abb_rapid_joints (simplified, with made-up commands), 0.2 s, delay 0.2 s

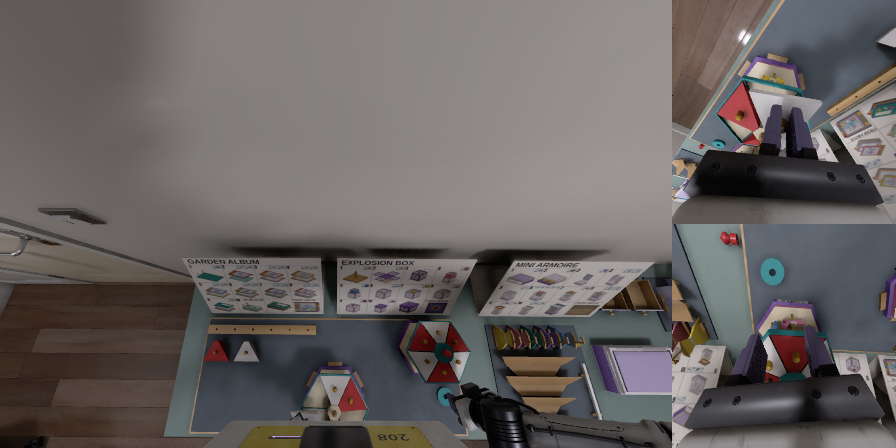R joints -2 74 -91 130 -4 -55 78, 21 -337 214, 0 0 -100, -25 97 0, 48. L joints -53 18 -47 128 -28 -80 -8, -40 82 235, 0 0 -100, 84 54 0, 10. Torso joints 701. Base. Head 0 69. Camera 216 0 994, 36 0 -93, 0 -100 0
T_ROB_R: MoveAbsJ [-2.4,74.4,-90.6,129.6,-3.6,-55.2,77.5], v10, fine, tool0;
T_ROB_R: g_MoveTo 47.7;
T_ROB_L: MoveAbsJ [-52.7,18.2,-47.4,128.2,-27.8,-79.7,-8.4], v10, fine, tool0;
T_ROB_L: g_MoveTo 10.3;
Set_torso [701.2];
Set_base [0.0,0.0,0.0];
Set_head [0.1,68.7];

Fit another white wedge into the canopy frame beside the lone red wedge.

T_ROB_R: MoveAbsJ [-2.4,74.4,-90.6,129.6,-3.6,-55.2,77.6], v10, fine, tool0;
T_ROB_L: MoveAbsJ [-50.5,16.2,-49.4,121.2,-29.0,-76.8,-8.8], v150, fine, tool0;
T_ROB_L: g_MoveTo 0.1;
Set_base [-0.1,-0.2,0.0];
